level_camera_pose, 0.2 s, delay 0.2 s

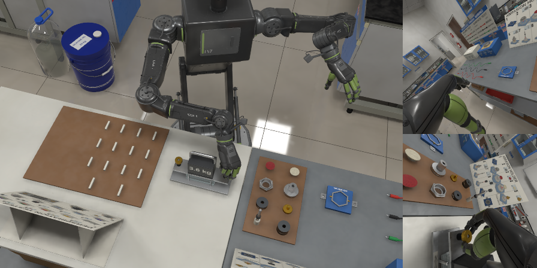R 120 1410 773, -23 96 -14, 54 1 -84, 24, tips 15 24 124, 24 64 126, 6 62 125, -10 40 66, -22 39 60. L 552 1240 1029, 16 97 -20, -60 26 76, 96, tips 15 12 123, 21 -106 124, 4 -106 125, -13 -107 122, -28 -104 102. Base. Camera 1510, 1 83 56, 100 -2 0
R530853443477596486554501416024t500500500i500500500m500500500r500500500l500500500 L638810507516597480440526576096t500500500i500500500m500500500r500500500l500500500 B500500500

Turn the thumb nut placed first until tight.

R530853443475596489542501409006t503529491i497483494m499487493r500500495l502500495
